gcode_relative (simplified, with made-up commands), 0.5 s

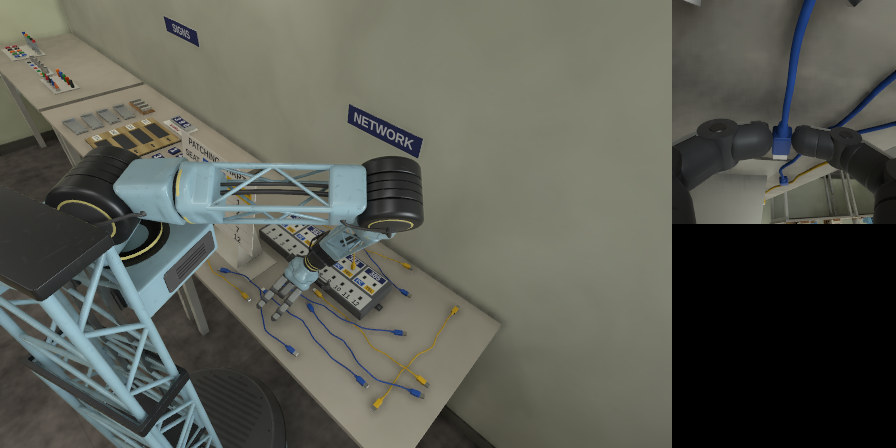R 404 -135 19, -12 53 -84, -99 -6 10, 13, tips 0 -20 158, 30 119 162, 0 15 159, -30 117 163. Base. Camera -250 -558 1050, 68 26 -69, 41 -91 6

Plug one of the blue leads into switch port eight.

G91 G1 X-23.2 Y-27.7 Z99.5 A-12.9 B13.3 C5.1 S0.0
M100 (thumb) 0.0 13.3 -8.1
M100 (index) 0.0 -12.5 8.9
M100 (middle) 0.0 -19.9 -12.6
M100 (ring) 0.0 -10.6 8.7
